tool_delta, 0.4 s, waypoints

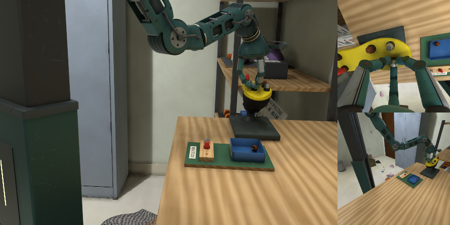R 288 201 1169, 11 99 8, -72 14 -68, 15, tips 0 -17 153, 13 7 152, -14 8 152. Base. Camera 1207, 0 25 97, 100 -1 0

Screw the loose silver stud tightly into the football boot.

R500500499499500419506t500497500i503502499m499501499 B500500500
